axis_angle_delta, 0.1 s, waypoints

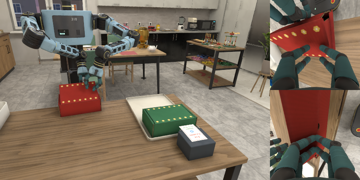R 338 47 904, 56 -1 -83, -83 -1 -56, 0, tips 19 -3 129, 19 6 131, -19 5 130, -19 -4 129. L 443 77 943, 0 -37 -93, 24 90 -36, 23, tips 19 18 131, 19 -20 131, -19 -20 131, -19 20 131. Base. Camera 1488 -33 1371, -86 33 -40, 35 94 2

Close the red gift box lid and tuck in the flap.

right position: -0.5 -0.3 -0.6; rotation: 0.21 -0.96 0.17 1.2; thumb: 0.0 2.4 -1.7; index: 0.0 -3.9 -3.1; middle: 0.0 -3.6 -2.9; ring: 0.0 3.4 -2.7
left position: -1.1 -0.1 -1.9; rotation: -0.71 0.44 0.56 0.1; gripper: 2.4; thumb: 0.0 0.1 0.1; index: 0.0 0.0 0.0; middle: 0.0 0.0 0.0; ring: 0.0 0.0 0.0
base: 0.0 0.0 0.0
